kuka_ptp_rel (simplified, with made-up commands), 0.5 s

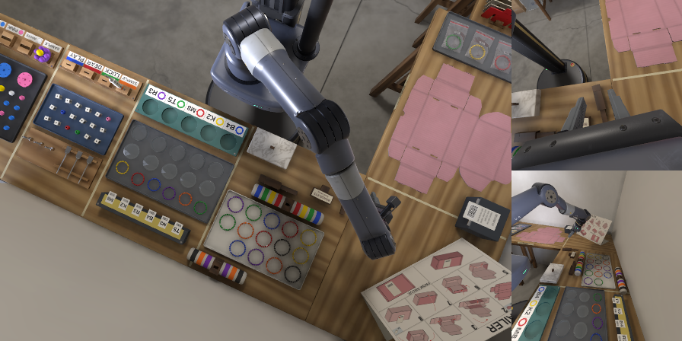R joints -56 72 33 25 100 46, 303 522 157, -57 -9 -82, -16 99 0, 43. Torso joints 541. Base. Camera 441 212 1108, -6 -4 -100, -43 91 -1

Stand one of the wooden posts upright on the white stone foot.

PTP_REL {A1 0.80, A2 3.62, A3 -2.21, A4 0.47, A5 0.20, A6 -1.05}
